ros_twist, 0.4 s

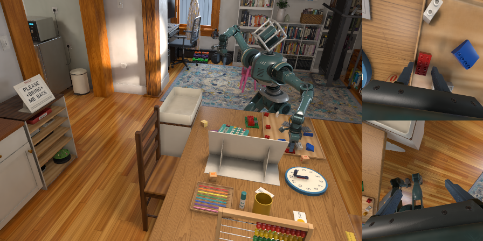R 320 -266 1054, 0 0 -100, 0 -100 0, 110. L 312 727 786, -1 0 -100, -57 -82 0, 46. Base. Camera 1458 1794 1768, -30 -82 -49, -94 34 1

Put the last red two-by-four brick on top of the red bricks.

right_twist: {linear: {x: 0.000, y: 0.000, z: 0.000}, angular: {x: 0.00, y: 0.00, z: 0.00}}
right_gripper: {position: 0.110}
left_twist: {linear: {x: 0.002, y: -0.001, z: -0.033}, angular: {x: 0.00, y: 0.02, z: 0.00}}
left_gripper: {position: 0.020}
cmd_vel: {linear: {x: 0.000, y: 0.000}, angular: {z: 0.000}}
